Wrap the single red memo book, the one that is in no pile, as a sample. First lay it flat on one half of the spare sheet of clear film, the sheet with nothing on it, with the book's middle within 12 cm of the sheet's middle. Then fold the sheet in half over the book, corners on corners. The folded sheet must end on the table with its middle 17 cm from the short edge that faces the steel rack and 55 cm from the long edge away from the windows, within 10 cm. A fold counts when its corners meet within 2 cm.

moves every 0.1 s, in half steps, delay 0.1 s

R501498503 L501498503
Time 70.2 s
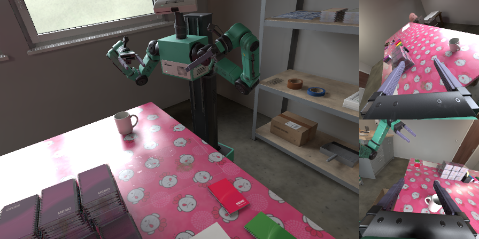C531 R434589537547525416415489449080e417634625 L500573461413538470486541590080e569613509

L499496502
L495490501500502507500
L488478497501502517500
L480464491505504526500
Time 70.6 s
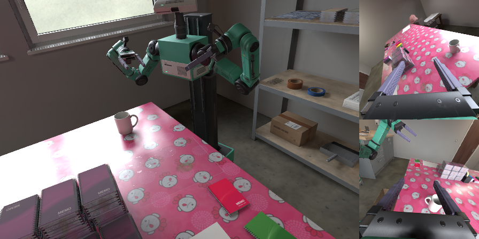C531 R434589537547525416415489449080e417634625 L498570460409531471484538591080e569614508

L474448485508504537500
L474434478510504546500
L480422467516504556500e483508490
L489414452521502566500e483512493
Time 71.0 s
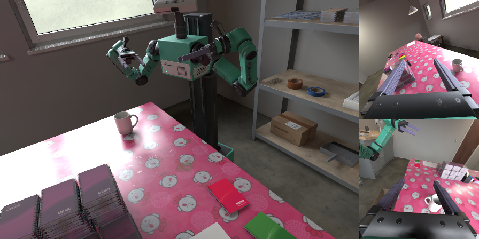C531 R434589537547526416415489449080e417634625 L493558455403505476478525594080e566615506

L500412433527496572500e477514491
L515418411535492574500e470516487
L528434389543488577500e467516485
L538460365551484579500e466516487
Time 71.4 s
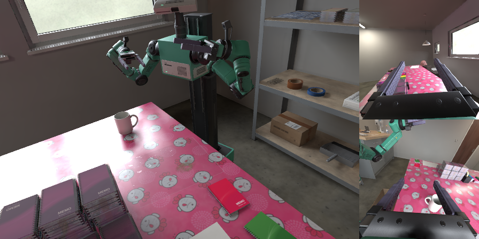C531 R434589537547526416415489449080e417634625 L496541436414461467470485594080e560617503

L545494345559480577500e464512486
L546536335568474570500e461512487
L543578333573472562500e460510486
L535616342576470552500
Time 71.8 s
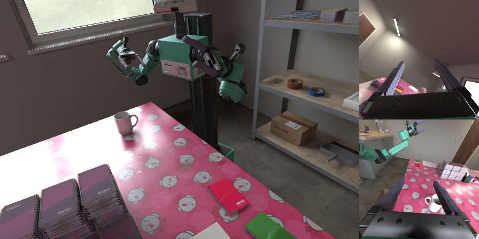C531 R434589537547526416415489449080e417634625 L505547401447449432479431569080e552619500

L525650359579468544500
L516672386579466535500e464502486
L509682417578468525500e469498486
L504684446573470518500e470494487
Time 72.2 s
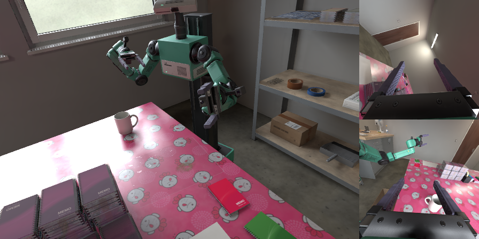C531 R434589537547526416415489449080e417634625 L509583375476487404492402516080e545619497

L500672472568472510500
R501500503 L501654494561474506500
L502632508553478501500e476494490
L501604517542482499500e482492492
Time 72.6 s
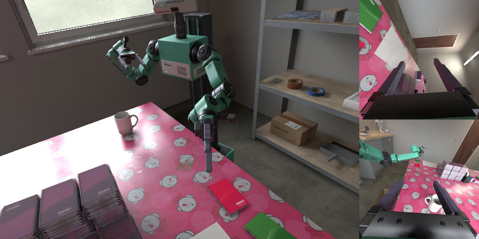C531 R434589537547526416415489449080e417634625 L509617371494530405499405470080e539618494

L505576519533486499500e486492492
L504552516524490498500e487494495
L503528511513496498500
L499508506
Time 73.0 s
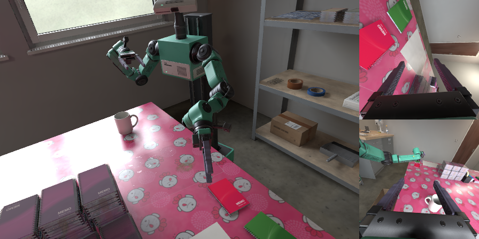C531 R434589537547526416415489449080e417634625 L510630374502546411501411454080e537617493

hold
L501496503
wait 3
L501496503
L501494505
hold
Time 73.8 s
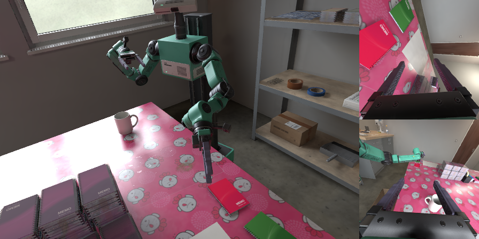C531 R434589537547526416415489449080e417634625 L510630374502547412501412453080e538617494

hold
hold
L501512498504496500460
L503530495507494500460
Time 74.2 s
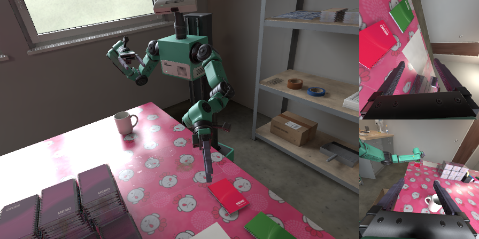C531 R434589537547525416415489449080e417634625 L510631374503548412502412452080e537617493

L506550490512492500460
L509566484515490502462
L506572485515490502500
L506568490513492501500
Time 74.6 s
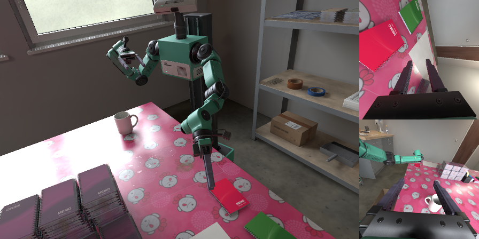C531 R434589537547526416415489449080e417634625 L511643371507555417505417445034e527614491

L505552496510494499500
L504536500
L509522508502500501500
L519510516502500501500
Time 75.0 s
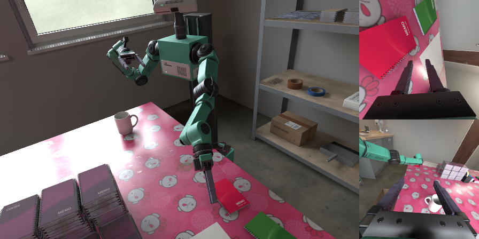C531 R434589537547525416415489449080e417634625 L512654370510560421507420440034e519610490

L533502522504500500500
L544500528506500501500
L549500531506500501500
L551500532509500501500
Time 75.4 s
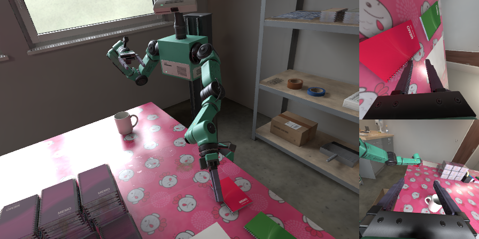C531 R434589537547525416415489449080e417634625 L519655375509563423508422438033e532618493

L551500532511500502500
L551500532509500501500
L552500530509500501500
L550500529509498501500
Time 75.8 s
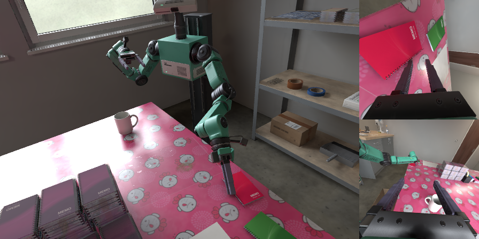C531 R434589537547525416415489449080e417634625 L531655382509569428508427432033e544620497

L540498526
L530498520503500499500
L518498513
L509496508
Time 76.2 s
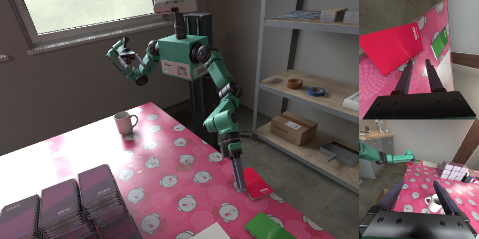C531 R434589537547525416415489449080e417634625 L538655386509571430509429430034e550620500

L504490505
L501482503
L502470508497502501500e507502504
L507462516494506503500e520508517
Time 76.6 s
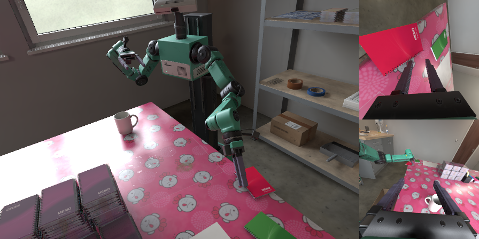C531 R434589537547526416415489449080e417634625 L539653386509571430508429430034e552620500

L523470537486514504500e543528549
L539478556476520505500e560544584
L554482569469522505500
L560486575466524506500
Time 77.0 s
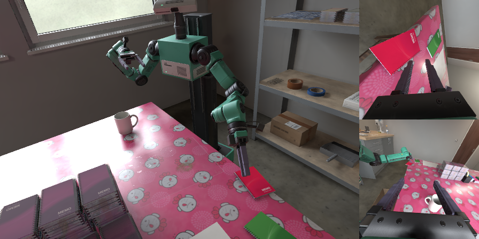C531 R434589537547526416415489449080e417634625 L544647395498561421503421439034e563628517

L555494572465528505500
L546504567462530505500
L532514552464528506500
L521520540464526506500
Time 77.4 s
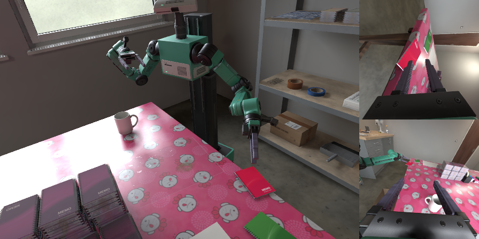C531 R434589537547525416415489449080e417634625 L556647411476535409496406465034e574628540

L517528531466524506500
L515538525468522507500e556400464
L508540518474520505500e518450450
L494532503484514504500e492496458
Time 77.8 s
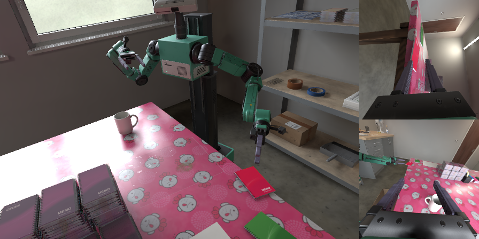C531 R434589537547525416415489449080e417634625 L559655416461515409495401486034e584611536

L487518483492506502500e485512463
L482506471e484512465
L481500465e484510468
L481498465
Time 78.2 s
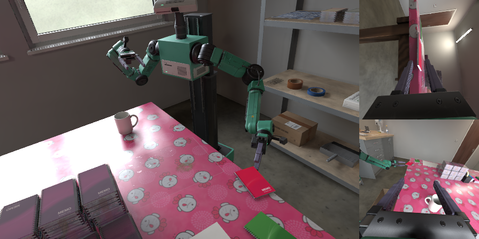C531 R434589537547526416415489449080e417634625 L556658412457509410496400492034e581614528

L483498469
L488498477
L494496487
L498496496
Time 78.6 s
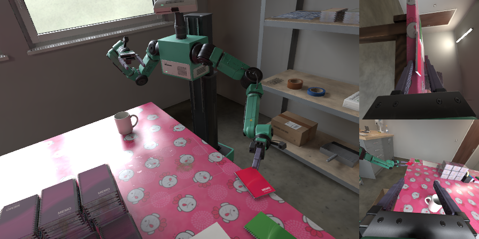C531 R434589537547526416415489449080e417634625 L553658405457509410496400492034e578615523

hold
hold
L501498503500500500466
hold
hold
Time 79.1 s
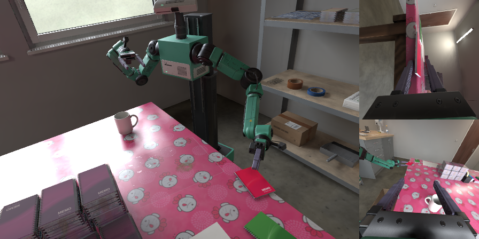C531 R434589537547526416415489449080e417634625 L552658405457509410496400492034e578615523

hold
hold
hold
hold
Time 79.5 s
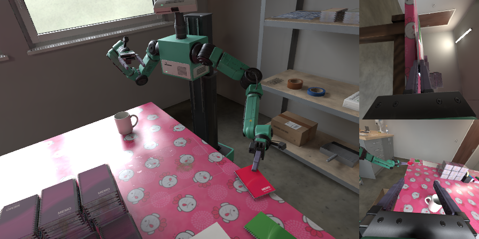C531 R434589537547525416415489449080e417634625 L552658405457508410496400493005e578615523

L501498503
L501490503
L496476502
L491460504503502499500
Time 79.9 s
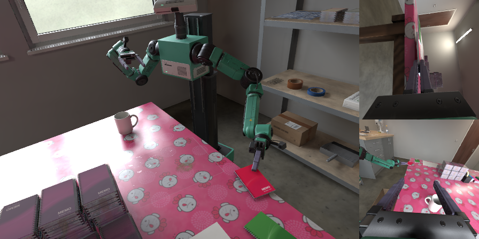C531 R434589537547526416415489449080e417634625 L552657405457509410496400492004e579614524

L473450510504500498500
L452446514506500497500
L433450519508502495500
L416462525509504496500
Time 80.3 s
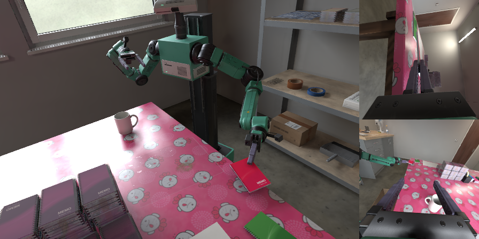C531 R434589537547526416415489449080e417634625 L545647407457514411494401487004e580618532

L405476527509504496500
L398486528508504495500
L392488529508506495500
L392488529509506496500
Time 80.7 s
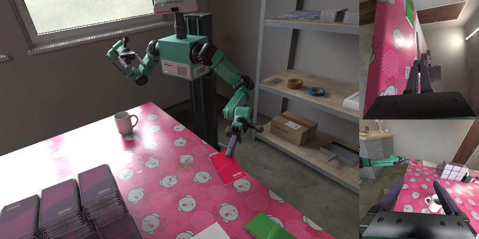C531 R434589537547526416415489449080e417634625 L524642412456522413490402481004e567634536

L394490530509506496500e437542493
L396490531508506495500
L394490530509506493500
L395490529510504494500
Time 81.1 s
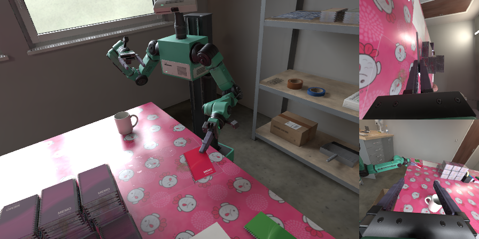C531 R434589537547526416415489449080e417634625 L500640418453530417485404475004e554642534

L397490530509504496500
L397492530508506498500e438514480
L405498527506506497500
L416506525505504496500
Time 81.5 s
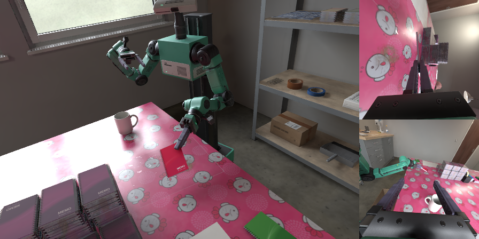C531 R434589537547526416415489449080e417634625 L475639425452538421480407468004e540645529

L433518519
L450528514502502501500
L466530510
L483528506
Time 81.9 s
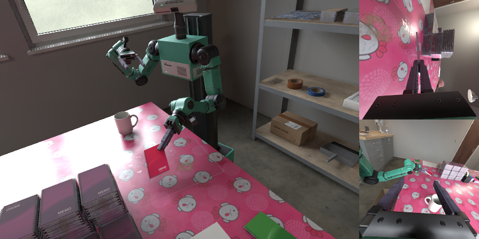C531 R434589537547525416415489449080e417634625 L463644428451540422479408467004e532646530

L492520505
L501512503
L502506501
hold
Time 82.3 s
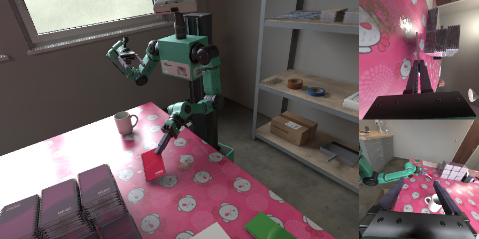C531 R434589537547525416415489449080e417634625 L462648428451539422479408467004e532647531

hold
L502498501500500500540
L502498501500500500540
L502498501500500500540
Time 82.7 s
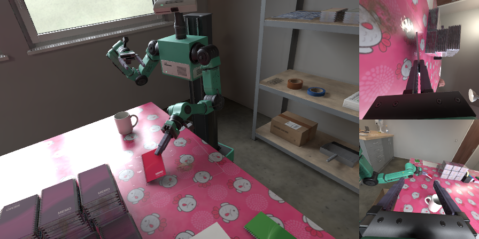C531 R434589537547525416415489449080e417634625 L462648428451540422479408466025e532647531

L502498501500500500525
hold
hold
hold
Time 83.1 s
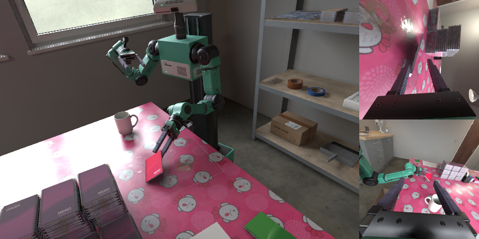C531 R434589537547525416415489449080e417634625 L462648428451540422479408466044e532646531

hold
hold
hold
hold
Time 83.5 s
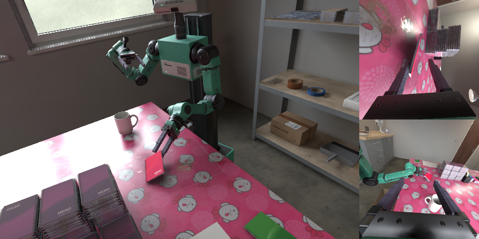C531 R434589537547525416415489449080e417634625 L462648428451540422479408466050e532646531

L498500499504500498500
L497504494511500493500
L494510487523500485500
L490516482534500478500e461474435
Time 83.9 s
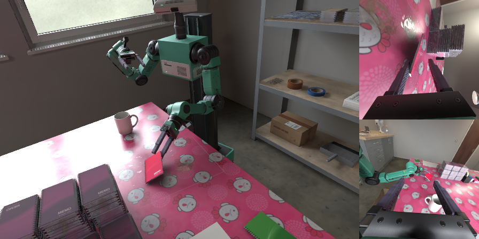C531 R434589538547525416415489449080e417634625 L461649426454549426474413458050e530645525

L491516488538500476500
L497514498537500477500
L507508511526500483500
L516502524514500492500
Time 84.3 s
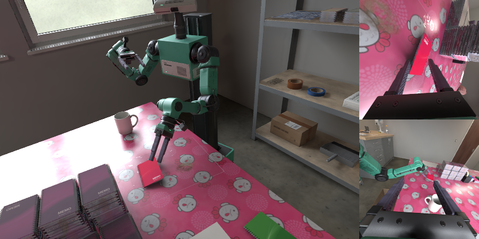C531 R434589537547525416415489449080e417634625 L460653425464573441461431439050e522639514

L527498530504498498500
L536496530497496501500
L557492522491490504500
L579486512482484508500
